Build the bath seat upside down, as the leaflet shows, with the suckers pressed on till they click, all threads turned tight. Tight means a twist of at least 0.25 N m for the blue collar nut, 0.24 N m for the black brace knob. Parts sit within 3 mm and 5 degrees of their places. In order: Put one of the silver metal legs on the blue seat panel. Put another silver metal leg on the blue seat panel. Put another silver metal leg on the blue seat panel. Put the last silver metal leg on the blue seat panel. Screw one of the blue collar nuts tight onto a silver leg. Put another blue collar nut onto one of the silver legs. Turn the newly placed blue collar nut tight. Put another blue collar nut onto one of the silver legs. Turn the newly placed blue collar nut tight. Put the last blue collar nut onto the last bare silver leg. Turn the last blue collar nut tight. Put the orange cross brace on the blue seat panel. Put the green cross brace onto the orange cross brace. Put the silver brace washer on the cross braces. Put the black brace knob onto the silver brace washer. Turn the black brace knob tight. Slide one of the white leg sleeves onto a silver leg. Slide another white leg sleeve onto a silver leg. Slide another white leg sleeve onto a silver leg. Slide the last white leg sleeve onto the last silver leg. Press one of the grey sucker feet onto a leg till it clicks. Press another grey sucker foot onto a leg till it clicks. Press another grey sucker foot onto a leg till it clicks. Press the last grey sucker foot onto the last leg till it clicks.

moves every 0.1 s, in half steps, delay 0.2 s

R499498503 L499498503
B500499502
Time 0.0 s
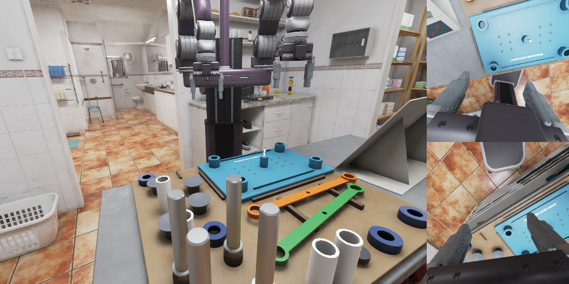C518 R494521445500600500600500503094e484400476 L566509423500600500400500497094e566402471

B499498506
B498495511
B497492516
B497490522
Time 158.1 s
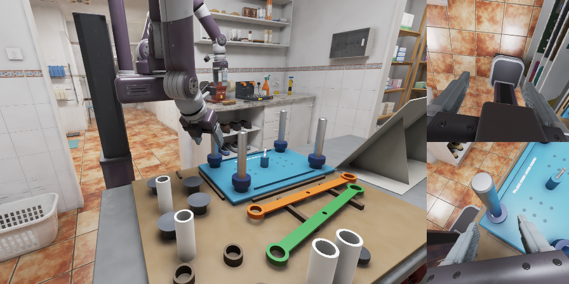C518 R497548398525583550590500456066e481430374 L510513546500600500542500409094e466407527

R541438483473518518500
R564476477478518514500
R580514475483518512500
R585536476488520509500
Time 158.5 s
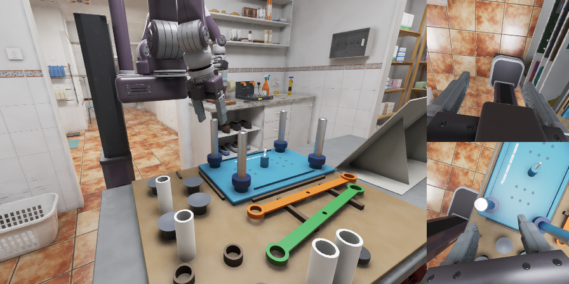C518 R501530396517596523583499444066e482407396 L510513547500600500542500409094e466407527

R582542475491520505500
R579544471494520502500
R577546466497520499500
R572546457501520496500
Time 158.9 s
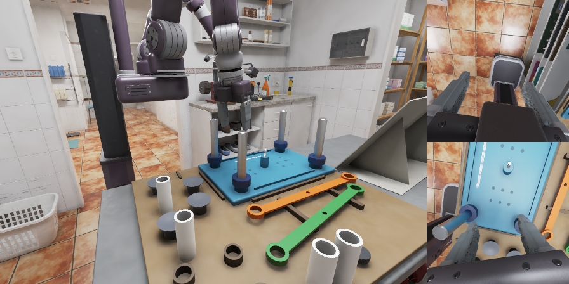C518 R519537390511599512574500432066e499412395 L511513546500600500542500409094e465407527

R567546450502520493500
R560548442504520492500
R556548437504520492500
R552548432503518490500
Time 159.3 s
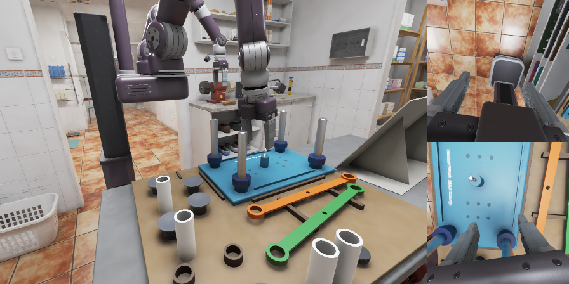C518 R534548382513599510563500422066e511423388 L511513546500600500542500409094e465407527

R547546430503518490500
R541546430503520490500
R536544436502518493500
R527538456501514496500
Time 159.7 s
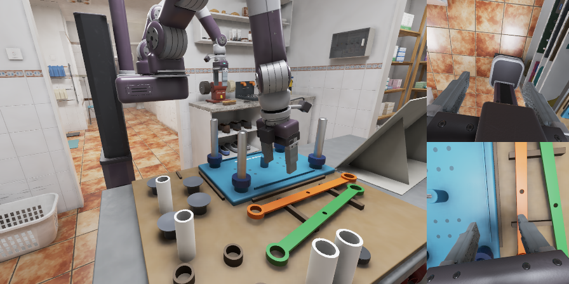C518 R545559368519597511551500414066e516437377 L511513546500600500542500409094e465407527

R515530476499510496500
R505516490
R501504497
hold
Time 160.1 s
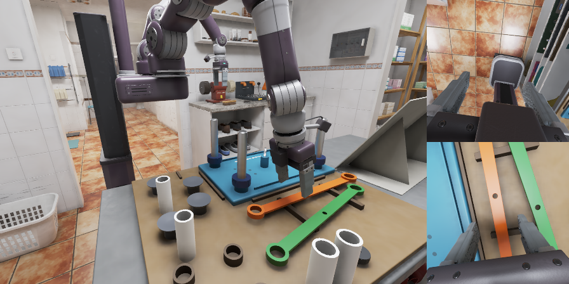C518 R551568358523597511542500409066e517447371 L511513546500600500542500409094e465407527

R498498501
R498502501500500500478
R496518501500498500500
R494534502
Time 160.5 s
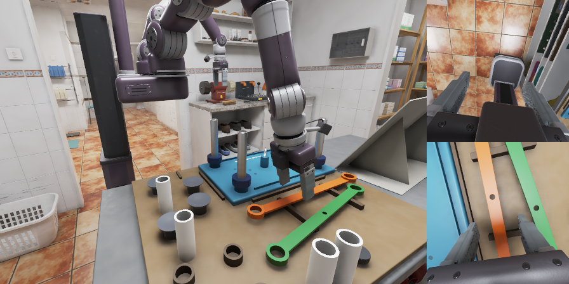C518 R551569357524597510541499409066e517448371 L510513546500600500542500409094e465407527

R494538502500498500500
R498530501500498500500
R498516501
hold
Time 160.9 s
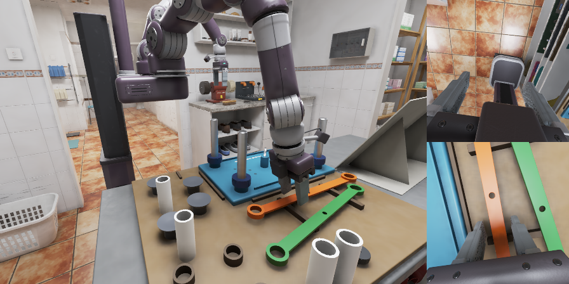C518 R551575358523597511543500410044e518454370 L511513546500600500542500409094e465407527

hold
hold
hold
hold
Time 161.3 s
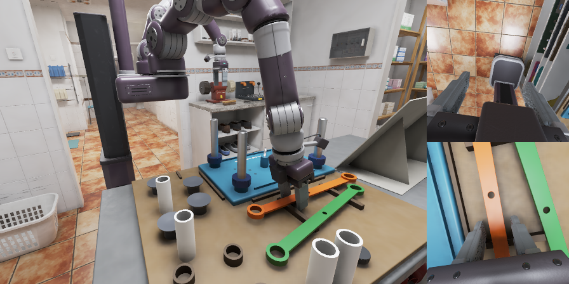C518 R551578358523597511543500410044e518456370 L511513546500600500542500409094e465407527

R498498501500500500460
R498498501500500500460
R498498501500500500470
hold
R496486501
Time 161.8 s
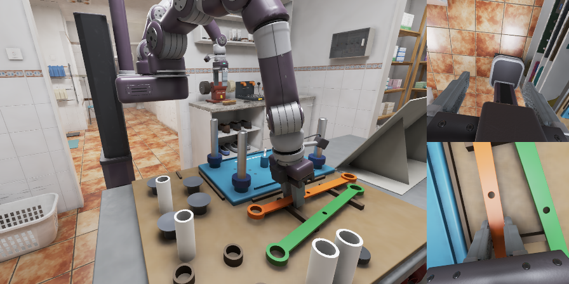C518 R551578358523597511543500410023e518457370 L511513546500600500542500409094e465407527

R496466501
R498438501
R497412503
R495396504
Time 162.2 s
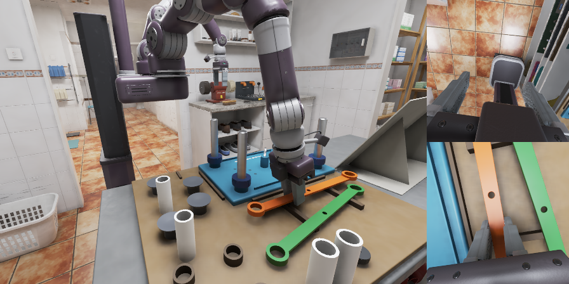C518 R551575357523597510543500410023e518454370 L511513546500600500542500409094e465407527

R495390504
R495390504502496499500
R496392506503492501500
R491398516503486501500
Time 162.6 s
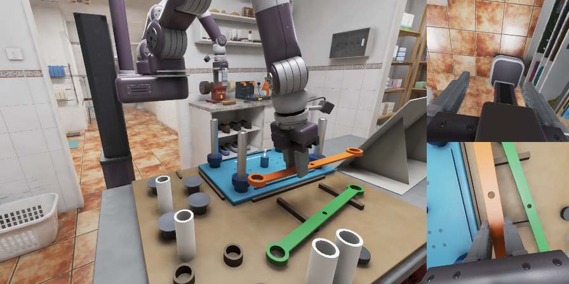C518 R551554357524597510543499410023e514435374 L510513546500600500542500409094e465407527

R484404533501478502500
R475420556500472500500
R466444576502472499500
R460466591503470501500
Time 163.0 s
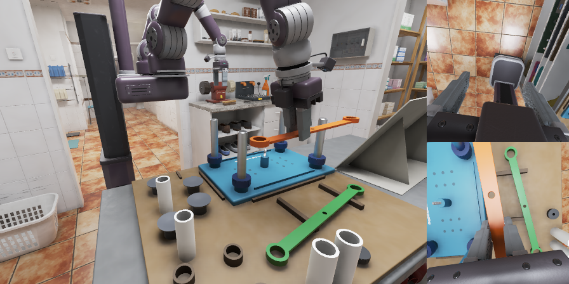C518 R550532361522597512552499414023e507418382 L511513546500600500542500409094e466407527

R458484596503470501500
R460500595503472501500
R459512591503472501500
R466520572503476501500
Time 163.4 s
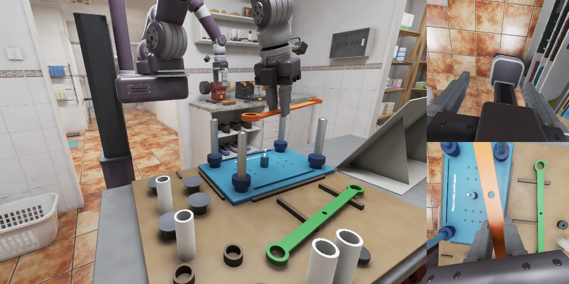C518 R543524379519597517569499428023e502409393 L510513546500600500542500409094e466407527

R477528542500482500500
R488524519500488500500
R494510506
hold
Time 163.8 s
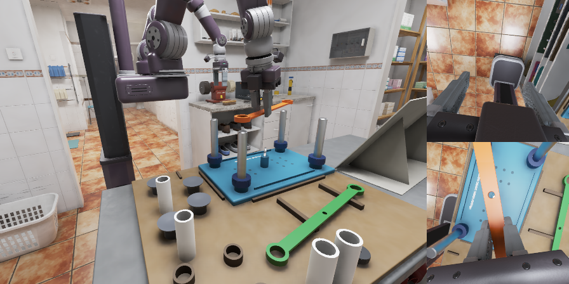C518 R536528394515597520580499441023e503408398 L511513546500600500542500409094e466407527

hold
hold
hold
R498510501
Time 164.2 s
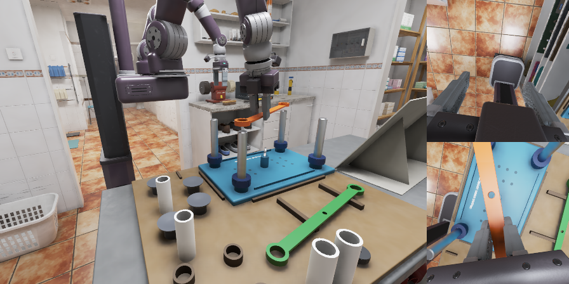C518 R536530394515597520582500442023e503409398 L511513546500600500542500409094e465407527

R500520500502500499500
R500518500
R499512498
R497510499
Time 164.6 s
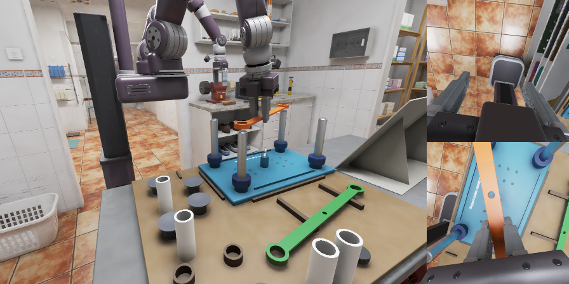C518 R536532394515597521582500442023e505411397 L511513546500600500542500409094e466407527

R496510501
R496510501
R498508501
R498504501
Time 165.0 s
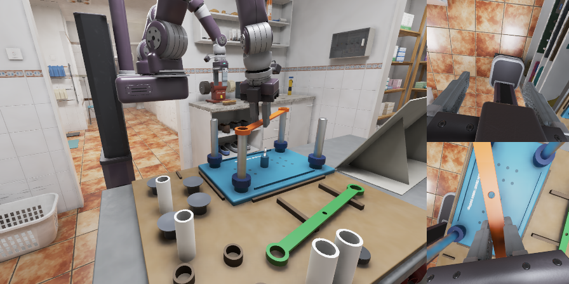C518 R536535394515597521582500442023e507414396 L511513546500600500542500409094e465407527

hold
hold
hold
hold
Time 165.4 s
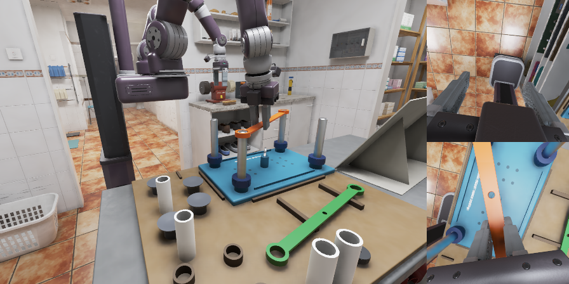C518 R537537394515597521582500442023e507415395 L511513546500600500542500409094e466407527

R498516501
R498534501
R498548501e524540485
R498554501
R497556499
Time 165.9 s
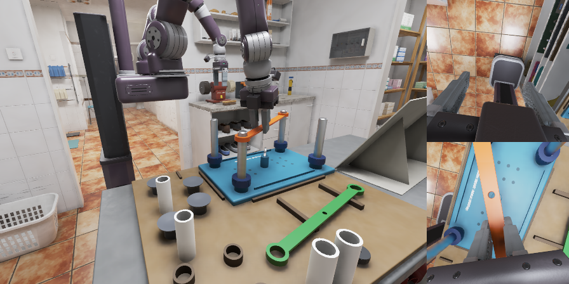C518 R537541394515597521582500442023e509418394 L510513546500600500542500409094e466407527

R497554499
R497546499
R498536501
R498528501
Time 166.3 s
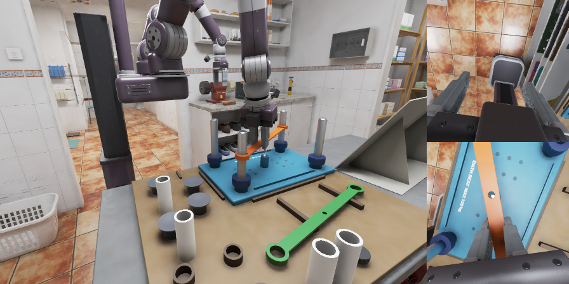C518 R536554394515597521582500442023e514430391 L511513546500600500542500409094e465407527

R498522501
R497518499
R497518499
R497518499
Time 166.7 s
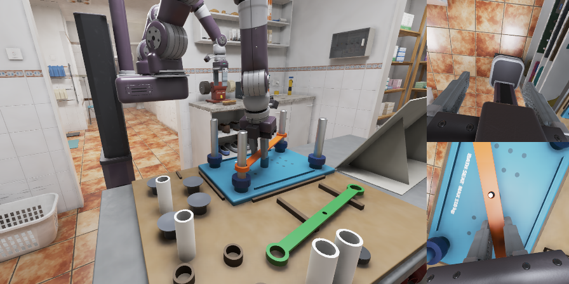C518 R536561394515597521582500442023e515437390 L511513546500600500542500409094e465407527

R498516501
R498512501
R498506501
hold
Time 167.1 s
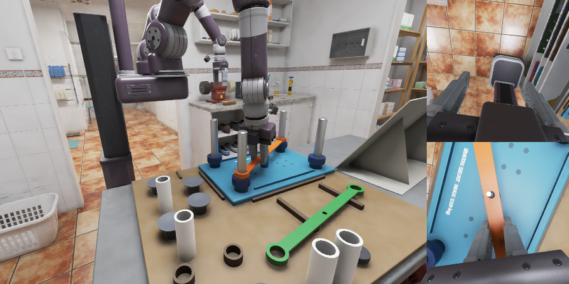C518 R536566394515597521582500442023e516441390 L511513546500600500542500409094e465407527

hold
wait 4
R498498501500500500521
hold
hold
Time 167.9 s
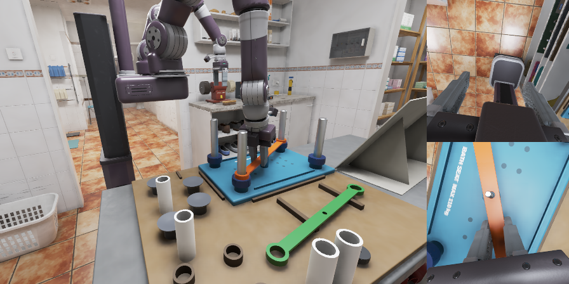C518 R536567394515597521582500442023e516442390 L511513546500600500542500409094e466407527

hold
R496490501
R496470499
R502458495500494500500
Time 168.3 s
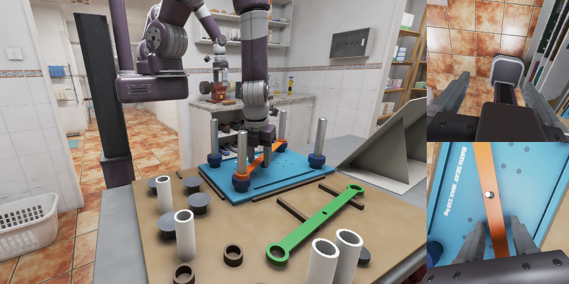C518 R537567394515597521582500442044e516442390 L511513546500600500542500409094e465407527

R517462481498478501500
R525476470496460501500
R528496465496444501500
R525508463494434502500
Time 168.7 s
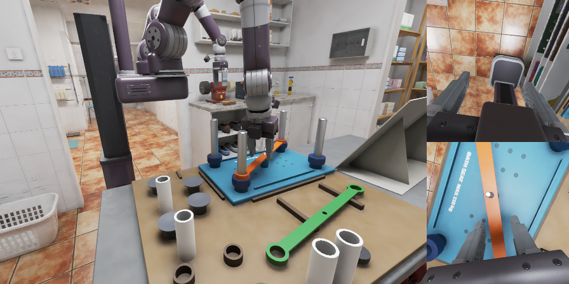C518 R538559392514597521586499448044e517435389 L510513546500600500542500409094e465407527

R523510464494432502500
R524508466494432500500
R524508466493432498500
R526510465492434496500
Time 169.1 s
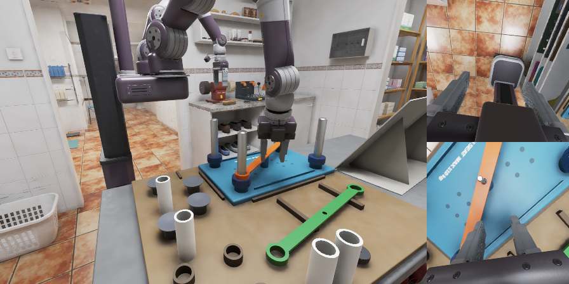C518 R544560384502598522600500492044e523438385 L511513546500600500542500409094e465407527

R528510465492434496500
R528510465492432496500
R527510463494432496500
R526510465494434496500
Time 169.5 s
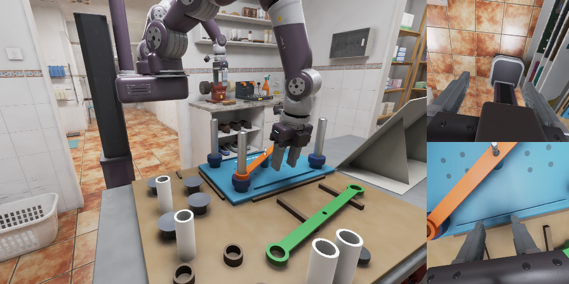C518 R550563377493599516591499542044e527443385 L510513546500600500542500409094e465407527

R528508465494434494500
R528508465495434493500
R528510465495434493500
R529510464497434492500
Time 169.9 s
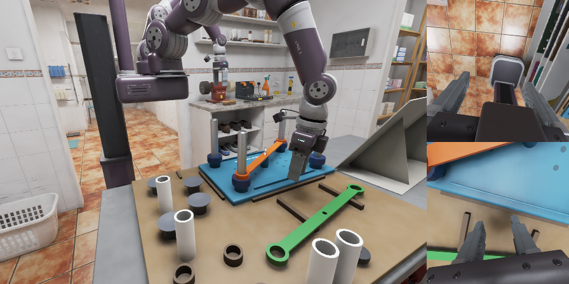C518 R557565368491599507558499581044e529449384 L511513546500600500542500409094e465407527

R530510466497434492500
R530508466497432492500
R530508466499432492500
R528510466500434494500
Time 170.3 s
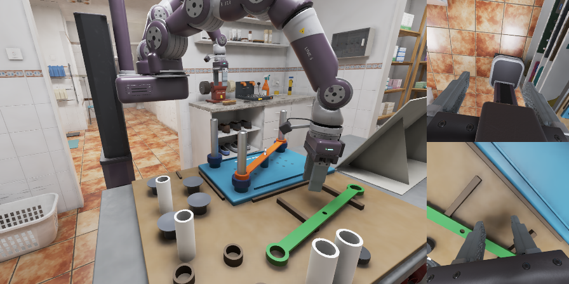C518 R563568360493600502511499599044e530455383 L511513546500600500542500409094e465407527

R529510468502436493500
R526508472502444493500
R518504479500458494500
R510502488501472496500
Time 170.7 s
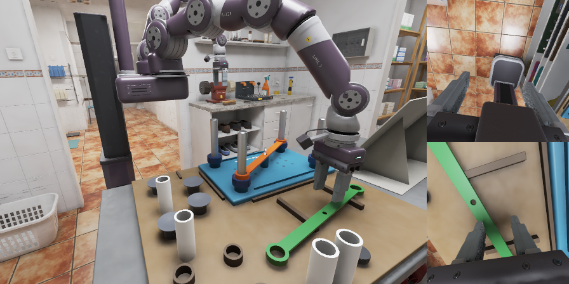C518 R570571353497600500461499592044e530463380 L511513546500600500542500409094e465407527

hold
hold
hold
hold
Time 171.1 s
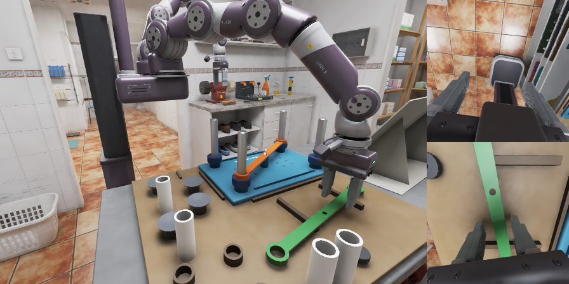C518 R573572349500600501441499581044e530467379 L511513546500600500542500409094e465407527

R496510501
R494522502
R494524502
R496518501
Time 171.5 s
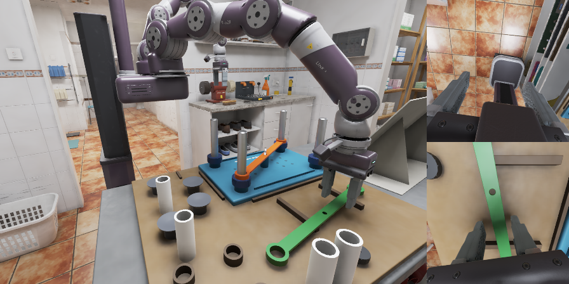C518 R573573350500600500442500581044e530468379 L511513546500600500542500409094e465407527

R498510501
R498500501497498499500
R496498501
R496498501500500500500
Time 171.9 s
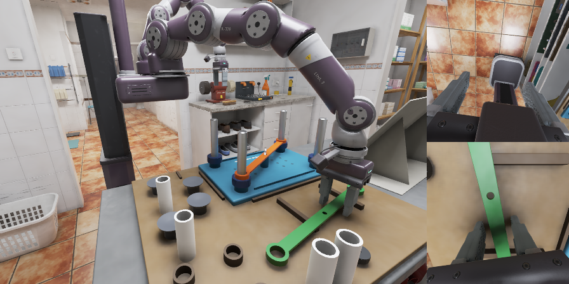C518 R573577350500600500442500581044e530472379 L511513546500600500542500409094e465407527

hold
hold
hold
hold
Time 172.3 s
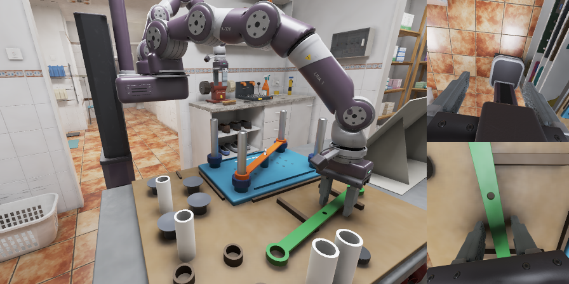C518 R573577350500600500441500581044e530472379 L511513546500600500542500409094e465407527

hold
R496494501
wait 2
R498498501
hold
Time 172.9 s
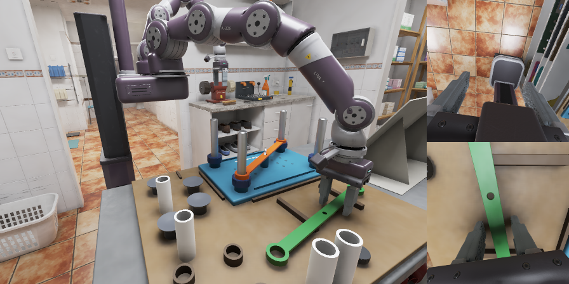C518 R572577350500600500441500581044e530471379 L511513546500600500542500409094e465407527

R498498501500500500460
R498496501500500500460
R498496501500500500476
hold
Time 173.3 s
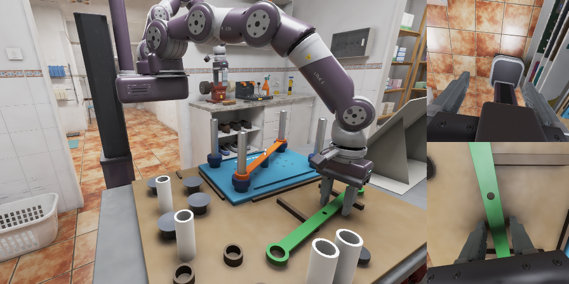C518 R573577350500600500441500581024e530472379 L511513546500600500542500409094e465407527

R496486501
R496466501
R496436501
R496410501
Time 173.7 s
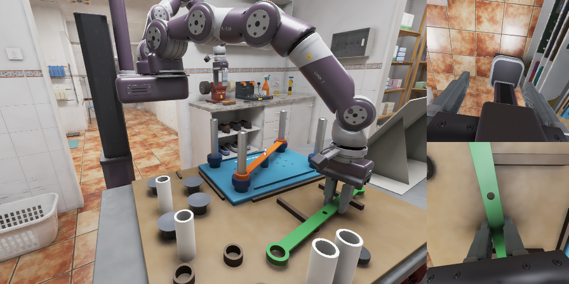C518 R573576350500600500441500581023e530471379 L511513546500600500542500409094e465407527

R496394501
R494388502
R494390506500506500500
R493394515501516502500
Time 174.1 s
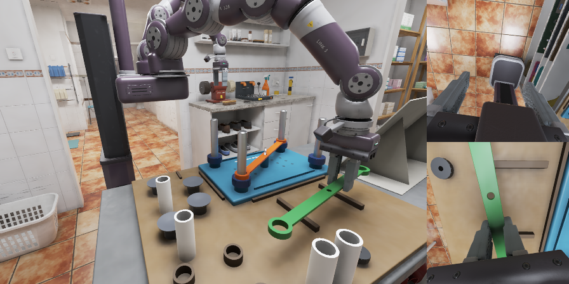C518 R573559349500600499441501581023e529455380 L511513546500600500542500409094e465407527

R486406533501522502500
R480420556503526501500
R474438575503530501500
R470456587501530502500
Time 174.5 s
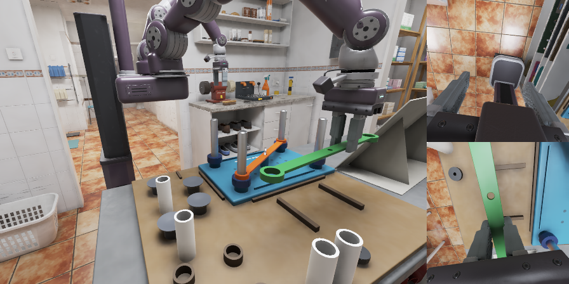C518 R572537353500600499450501586023e524437384 L511513546500600500542500409094e465407527

R466472595501530502500
R465482598503530501500
R467488597503530501500
R467492597501530502500
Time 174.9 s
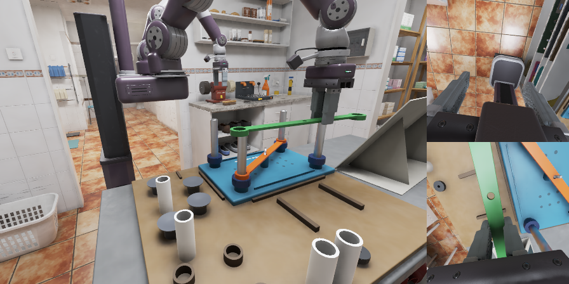C518 R566527371501600499471501596023e520422395 L511513546500600500542500409094e465407527

R467494597501530502500
R468494594503528501500
R471500579503524501500
R479510552503518501500
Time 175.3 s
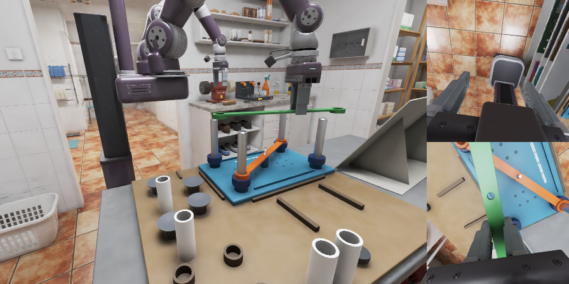C518 R560526391500600499493501600023e516415406 L511513546500600500542500409094e465407527

R489514527503510501500
R495508510
R497502503500502500500
hold
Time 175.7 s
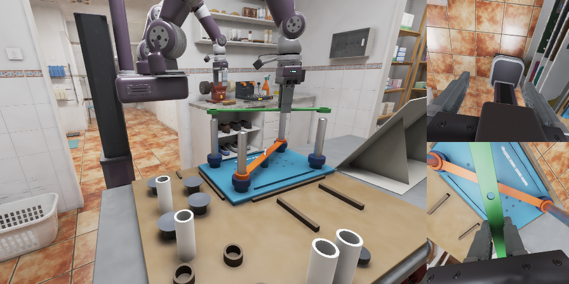C518 R556527403500600500507500600023e515413412 L510513546500600500542500409094e465407527

hold
hold
R499508498
R501518497
